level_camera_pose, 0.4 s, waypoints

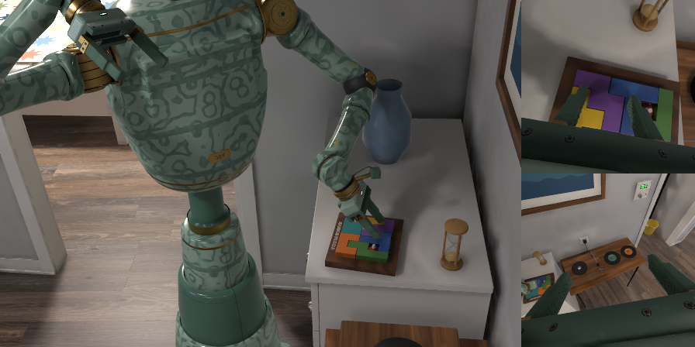R -243 453 1007, 67 54 -51, -46 -24 -85, 110. L 226 1069 1278, 57 80 -16, -28 0 -96, 58. Base. Camera 1118, -4 57 82, 100 7 0
R439613502567554449454476415110 L557767569557580484472500404058 B500500500

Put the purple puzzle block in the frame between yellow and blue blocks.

L557765570557581483472500404058
